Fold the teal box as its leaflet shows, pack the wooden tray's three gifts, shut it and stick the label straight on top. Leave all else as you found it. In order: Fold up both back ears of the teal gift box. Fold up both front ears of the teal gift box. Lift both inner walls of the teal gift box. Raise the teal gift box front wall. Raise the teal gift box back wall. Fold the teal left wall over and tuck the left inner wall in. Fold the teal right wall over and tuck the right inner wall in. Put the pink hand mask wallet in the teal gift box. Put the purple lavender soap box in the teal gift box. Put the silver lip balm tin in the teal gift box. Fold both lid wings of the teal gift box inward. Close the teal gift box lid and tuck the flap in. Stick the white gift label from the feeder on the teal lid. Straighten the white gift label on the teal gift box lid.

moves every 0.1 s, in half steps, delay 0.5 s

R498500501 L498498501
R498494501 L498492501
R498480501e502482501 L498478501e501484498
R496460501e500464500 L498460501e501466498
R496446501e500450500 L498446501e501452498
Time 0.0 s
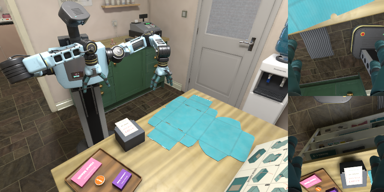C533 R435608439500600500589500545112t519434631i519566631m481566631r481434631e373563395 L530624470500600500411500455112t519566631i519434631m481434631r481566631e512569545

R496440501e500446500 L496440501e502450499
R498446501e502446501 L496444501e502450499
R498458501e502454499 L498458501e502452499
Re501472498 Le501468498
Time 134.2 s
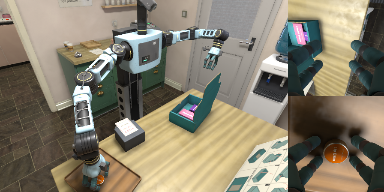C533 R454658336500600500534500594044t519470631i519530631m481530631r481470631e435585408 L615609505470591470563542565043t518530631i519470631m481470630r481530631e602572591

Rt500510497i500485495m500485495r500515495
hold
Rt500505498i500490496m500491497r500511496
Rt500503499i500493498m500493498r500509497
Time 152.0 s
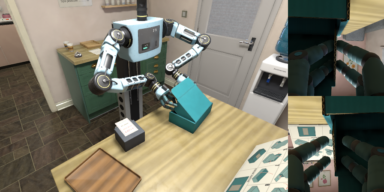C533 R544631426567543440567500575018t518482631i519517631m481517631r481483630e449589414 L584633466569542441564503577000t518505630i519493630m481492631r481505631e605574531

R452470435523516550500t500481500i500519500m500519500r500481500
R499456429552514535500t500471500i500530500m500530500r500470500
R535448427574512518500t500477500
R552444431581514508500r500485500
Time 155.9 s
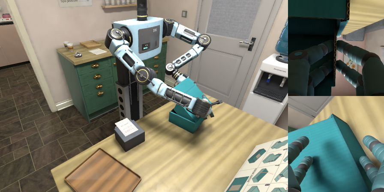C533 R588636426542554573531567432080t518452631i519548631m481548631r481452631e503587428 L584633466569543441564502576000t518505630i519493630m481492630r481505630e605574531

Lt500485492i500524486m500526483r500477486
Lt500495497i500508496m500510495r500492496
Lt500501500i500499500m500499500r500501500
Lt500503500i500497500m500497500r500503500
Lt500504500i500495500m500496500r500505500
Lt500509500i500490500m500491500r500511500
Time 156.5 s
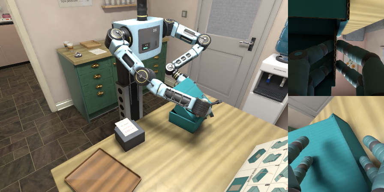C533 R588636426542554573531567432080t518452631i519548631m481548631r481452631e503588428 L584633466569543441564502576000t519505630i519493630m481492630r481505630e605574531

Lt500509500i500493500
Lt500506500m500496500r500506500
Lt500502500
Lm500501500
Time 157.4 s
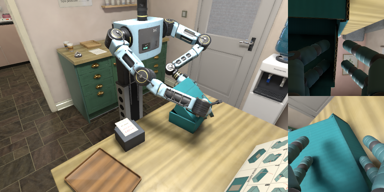C533 R588636426542554573531567432080t518452631i519548631m481548631r481452631e502588428 L584633466569543441564503577018t519518631i519483631m481482631r481517631e605574531

L484478541541472518500
L500480552550476530500e517484528
L504480559556484545500e528470549
L497480562558490553500
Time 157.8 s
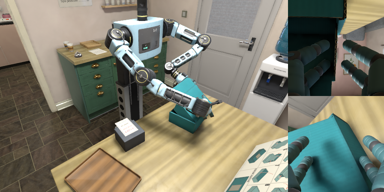C533 R588636426542554573531567432080t518452631i519548631m481548631r481452631e502588428 L581631468569543441565500576018t519518631i519483631m481483631r481517631e605574531

L482478551558496562500
L467476537554500567500
L450472509549500572500
L434470482544500574500
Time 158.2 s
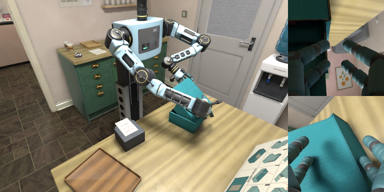C533 R588636426542554573531567432080t518452631i519548631m481548631r481452631e502588428 L579628476570562464554488583018t519518631i519483631m481483631r481517631e604575530

L421466455541500578500
L413464439538498579500
L408458427536498581500
L410452419533496576500e458512413
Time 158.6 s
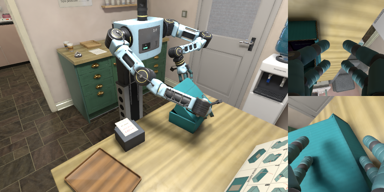C533 R588636426542554573531567432080t518452631i519548631m481548631r481452631e502588428 L575625484542590492558480579018t519518631i519483631m481483631r481517631e609570539

L420442413532498565500e453484402
L432438415527498551500e451464401
L455450438518498532500e463468432
Le479482463
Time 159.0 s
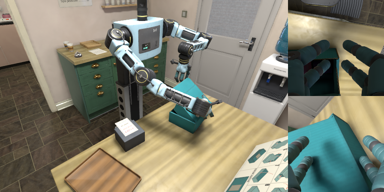C533 R588636426542554573531567432080t518452631i519548631m481548631r481452631e502588428 L562620478498599516565489575018t519518631i519483631m481483631r481517631e607571533

hold
L499498502
hold
hold
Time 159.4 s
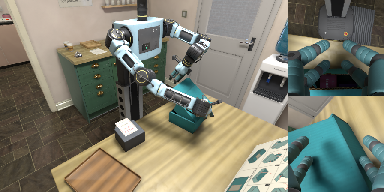C533 R588636426542554573531567432080t518452631i519548631m481548631r481452631e502588428 L548610464464587534567499575018t519518631i519483631m481483631r481517631e599570517

hold
R495498503 L509504490
R493496502 L517512482
R495496503499500502500 L516530486497500497500
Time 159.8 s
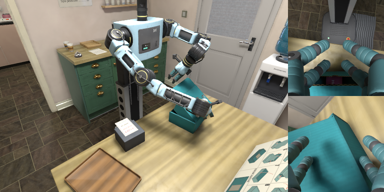C533 R588636426542554573531567432080t518452631i519548631m481548631r481452631e502588428 L546608461460585535566500575018t519518631i519483631m481483631r481517631e596568513

R498498501501500502500 L505548495494500492500
R499498502503500505500 L496560505487500486500
R499496502505500505500 L494566507481500478500
L501572502475500472500
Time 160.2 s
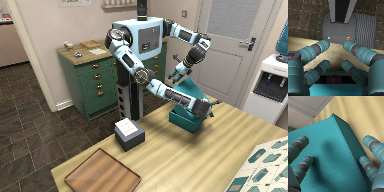C533 R588636426542554573531567432080t518452631i519548631m481548631r481452631e502588428 L547608460460585535566500575018t519518631i519483631m481483631r481517631e596568513

Rm500498501 L510578494473500470500
R498504501500500500500m500494501 L521578483473500470500
R495506503498502499500m500490502 L528576475475500472500e501506504
R491506504497502497500m500488502 L535566470476500473500
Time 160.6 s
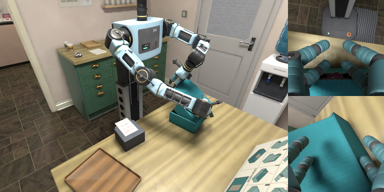C533 R588635426541554573530568433080t518452631i519548631m481549631r481452631e503587428 L548616459464588531566500575018t519518631i519483631m481483631r481517631e596570513

R490502507495502495500m500490502e468528489 L535552470476500475500r500500501
R489504509494500492500m500491501 L535536470478500475500
R489506511491500489500r500503500 L530522473481500480500
R486508513484498483500 L521510483484500483500
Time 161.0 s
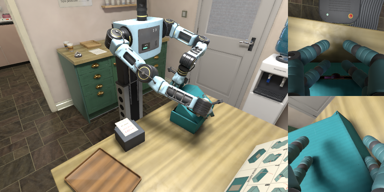C533 R588635426541554573531568433080t518452631i519548631m481555630r481452631e506584428 L549629458481597517566500575018t519518631i519483631m481483631r481517631e597572515

R483512516478498475500m500493500r500505501 L510502493487500488500
R483512518473498472500m500494500r500506501 L499500502491500489500r500500499
R483514518471500469500 L494498507492500492500
R483516518470500467500m500495500r500507501 L486498515494500492500
